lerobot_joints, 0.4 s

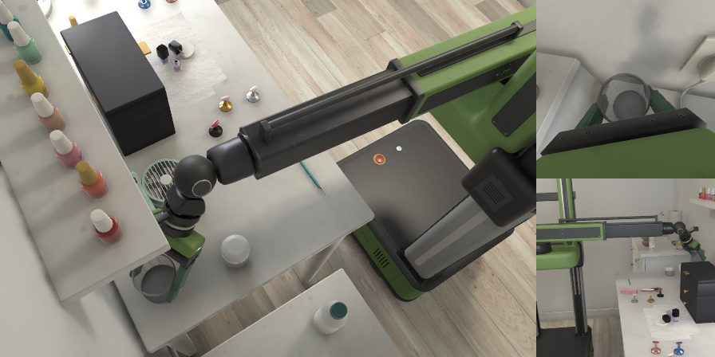R joints -85 297 23 -57 143, 45 960 112, -28 57 -77, 90 44 -1, 77. Torso joints 571. Camera -209 923 1005, 34 -28 -90, -53 -85 7
{"j1.pos": -85.3, "j2.pos": 297.0, "j3.pos": 22.8, "j4.pos": -57.1, "j5.pos": 142.8, "grip.pos": 70, "t1.pos": 570.8}

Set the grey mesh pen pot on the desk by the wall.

{"j1.pos": -85.3, "j2.pos": 296.5, "j3.pos": 22.9, "j4.pos": -57.1, "j5.pos": 142.7, "grip.pos": 68, "t1.pos": 522.8}
